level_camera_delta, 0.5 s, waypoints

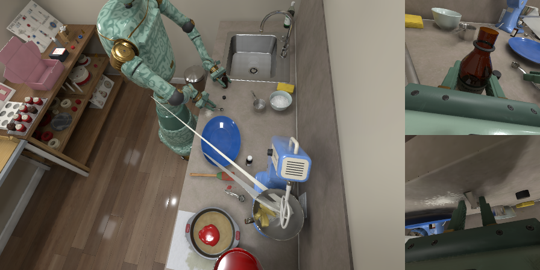R -66 1204 842, 73 63 -27, 36 0 93, 27. L 38 1167 1015, 61 21 -76, -78 0 -63, 44. Base. Camera 2130, -10 88 46, 99 12 0

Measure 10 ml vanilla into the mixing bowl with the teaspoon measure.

R499502501501500501473 L500500500500500500491 B500500500
